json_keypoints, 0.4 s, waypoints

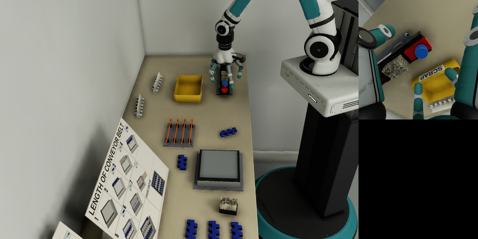R 335 -305 118, 0 0 -100, 91 -41 0, 111, tips 0 -68 147, 111 -36 131, 36 50 147, -36 50 147, -113 -37 129. Base. Camera 942 1064 1056, -20 -75 -62, -95 31 -6
{"arm": {"points": [335.0, -304.7, 237.9, 275.0, -277.7, 118.0, 394.4, -332.1, 117.8], "thumb": [0.0, -67.6, 147.2], "index": [110.6, -35.8, 131.4], "middle": [35.8, 49.7, 146.6], "ring": [-36.3, 50.3, 146.8], "little": [-112.5, -36.8, 129.1]}, "base": [0.0, 0.0, 0.000]}

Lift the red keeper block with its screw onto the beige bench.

{"arm": {"points": [335.0, -304.3, 237.1, 289.2, -283.8, 117.2, 380.2, -325.2, 117.1], "thumb": [0.0, -54.9, 147.2], "index": [113.3, -37.2, 129.2], "middle": [24.7, 33.9, 146.6], "ring": [-25.3, 35.0, 146.9], "little": [-113.1, -37.1, 129.5]}, "base": [-0.1, 0.1, 0.000]}
